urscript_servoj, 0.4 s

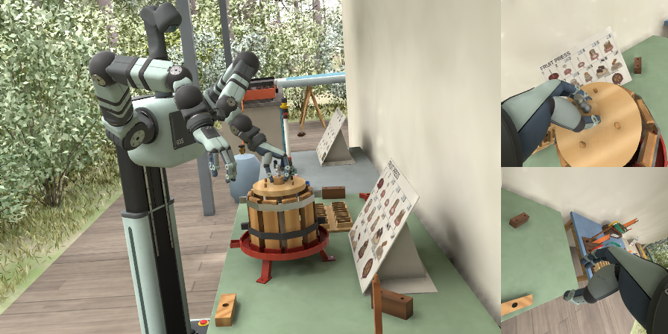R joints 151 35 17 88 44 -14 -25, 576 -401 385, 0 0 -100, 92 -39 0, 57, tips 13 4 104, 20 74 105, 5 74 105, -8 34 55. L joints 126 -10 60 98 66 9 58, 519 -55 275, 22 -32 -92, -82 -57 0, 26, tips 13 -19 105, 20 -56 105, 5 -59 105, -9 -37 47. Torso joints 755. Base. Camera 1293 -1326 686, -55 80 -24, 83 54 -10
servoj([2.6415, 0.6157, 0.3009, 1.5304, 0.7756, -0.2487, -0.4287]) # right
rq_move(74) # right
set_thumb([0.013, 0.004, 0.104]) # right
set_index([0.020, 0.074, 0.105]) # right
set_middle([0.005, 0.074, 0.105]) # right
set_ring([-0.008, 0.034, 0.055]) # right
servoj([2.2012, -0.1716, 1.0386, 1.7062, 1.1563, 0.1498, 1.0204]) # left
rq_move(172) # left
set_thumb([0.013, -0.019, 0.105]) # left
set_index([0.020, -0.056, 0.105]) # left
set_middle([0.005, -0.059, 0.105]) # left
set_ring([-0.009, -0.037, 0.047]) # left
set_torso([0.755])
set_base([0.000, 0.000, 0.0000])

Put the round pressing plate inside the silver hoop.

servoj([2.6443, 0.6165, 0.3007, 1.5339, 0.7766, -0.2473, -0.4280]) # right
rq_move(73) # right
set_middle([0.006, 0.074, 0.105]) # right
set_ring([-0.009, 0.034, 0.055]) # right
servoj([2.1062, -0.2141, 0.9692, 1.6918, 1.1204, 0.2346, 1.0585]) # left
rq_move(220) # left
set_thumb([0.014, -0.039, 0.099]) # left
set_index([0.019, -0.048, 0.103]) # left
set_middle([0.005, -0.046, 0.100]) # left
set_base([0.000, 0.000, 0.0003])
